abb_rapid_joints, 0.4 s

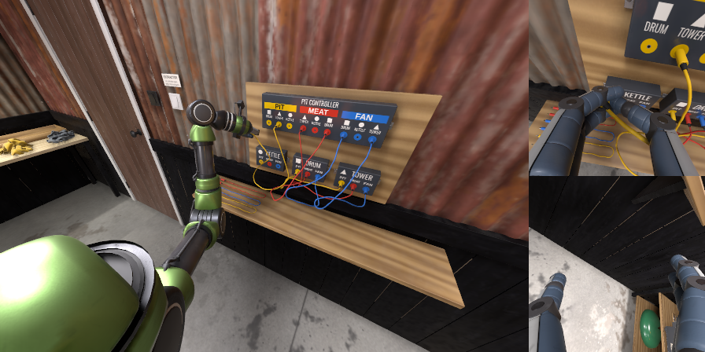R joints 6 -40 132 18 -63 27, 383 -244 738, 85 -24 -47, 23 -63 74, 126, tips 0 -75 146, 12 74 147, -12 74 147. L joints 29 57 105 63 -106 95, 693 401 1255, 84 8 -53, 10 -99 2, 0, tips 0 -2 141, 12 0 143, -12 0 143. Torso joints 491. Base. Head 27 34. Camera 111 42 1515, 73 38 -57, 46 -89 0
T_ROB_R: MoveAbsJ [6.2,-40.5,132.1,17.8,-62.9,27.2], vmax, fine, tool0;
T_ROB_R: g_MoveTo 126.1;
T_ROB_R: Set_thumb [0.0,-74.9,145.6];
T_ROB_R: Set_index [11.5,73.7,146.7];
T_ROB_R: Set_middle [-11.5,73.7,146.7];
T_ROB_L: MoveAbsJ [29.2,56.8,105.3,62.5,-105.8,95.2], vmax, fine, tool0;
T_ROB_L: g_MoveTo 0.0;
T_ROB_L: Set_thumb [0.0,-1.6,141.0];
T_ROB_L: Set_index [11.5,-0.1,142.9];
T_ROB_L: Set_middle [-11.5,-0.1,142.7];
Set_torso [490.9];
Set_base [0.0,0.0,0.0];
Set_head [27.4,34.4];

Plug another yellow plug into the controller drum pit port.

T_ROB_R: MoveAbsJ [6.2,-40.4,132.0,17.8,-63.0,27.2], vmax, fine, tool0;
T_ROB_R: Set_thumb [0.0,-74.8,145.6];
T_ROB_R: Set_index [11.5,73.6,146.8];
T_ROB_R: Set_middle [-11.5,73.6,146.8];
T_ROB_L: MoveAbsJ [29.2,49.2,117.9,45.4,-110.1,102.4], vmax, fine, tool0;
T_ROB_L: Set_thumb [0.0,-21.0,128.0];
T_ROB_L: Set_index [11.5,14.0,134.7];
T_ROB_L: Set_middle [-11.5,13.3,134.7];
